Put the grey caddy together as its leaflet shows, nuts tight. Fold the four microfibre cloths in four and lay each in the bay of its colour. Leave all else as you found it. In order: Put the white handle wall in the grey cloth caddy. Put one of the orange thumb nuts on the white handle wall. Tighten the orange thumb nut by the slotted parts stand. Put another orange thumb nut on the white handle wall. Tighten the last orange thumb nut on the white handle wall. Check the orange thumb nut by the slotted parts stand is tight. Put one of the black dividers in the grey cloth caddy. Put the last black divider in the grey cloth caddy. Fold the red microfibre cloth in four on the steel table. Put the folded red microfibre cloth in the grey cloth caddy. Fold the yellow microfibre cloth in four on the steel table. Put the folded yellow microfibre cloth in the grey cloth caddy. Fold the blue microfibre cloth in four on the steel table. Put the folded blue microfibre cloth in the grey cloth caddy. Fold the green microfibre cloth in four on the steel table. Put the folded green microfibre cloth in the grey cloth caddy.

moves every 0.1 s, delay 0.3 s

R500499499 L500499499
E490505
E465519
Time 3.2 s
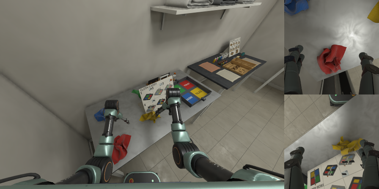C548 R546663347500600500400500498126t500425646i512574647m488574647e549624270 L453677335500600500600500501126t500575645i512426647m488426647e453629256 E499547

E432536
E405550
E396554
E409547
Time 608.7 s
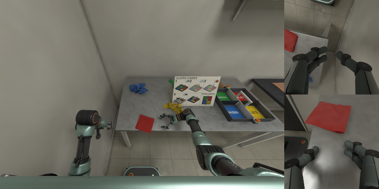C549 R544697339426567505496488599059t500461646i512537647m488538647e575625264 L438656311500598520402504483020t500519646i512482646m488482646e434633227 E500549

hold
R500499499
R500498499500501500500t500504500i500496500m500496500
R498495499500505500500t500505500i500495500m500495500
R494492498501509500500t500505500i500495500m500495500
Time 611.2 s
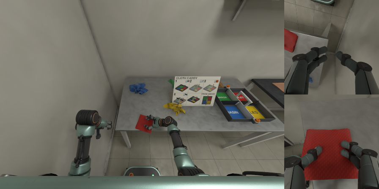C549 R509695339432566533531485594043t500469645i512529647m488529646e552632244 L438656311500598520402504483020t500519646i512482646m488482646e435633228 E500549

hold
R501501499500501499500
hold
hold
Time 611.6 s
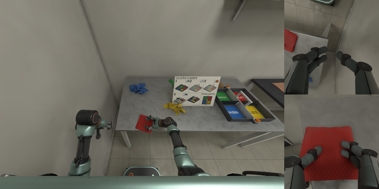C549 R509697339432566533531485594043t500469645i512529647m488529646e552632245 L438656311500598520402504483020t500519646i512482646m488482646e435633228 E500549

R507501498501498500500t500500501
R514501498501496500500
R522501497500495500500
R526502496500494499500
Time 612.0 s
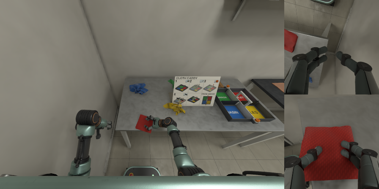C549 R510697339433566533531485594043t500469645i512529647m488529646e553632245 L438656312500598520402504483020t500519646i512482646m488482646e435633228 E500549

R527502496500494499500t500499500
R528502496501493499500t500498500
R527502495501493500500
R528502495500493500500
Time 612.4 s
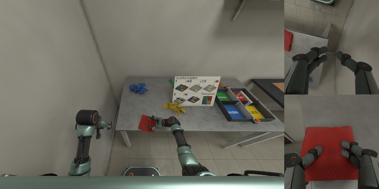C549 R518697338430566528524485596042t500470646i512529647m488529646e560632247 L438656312500598520402504483020t500519646i512482646m488482646e435633228 E500549

R527502496500494499500
R528502496500494499500t500498500
R527502495501493499500
R527503495501493499500t500497500
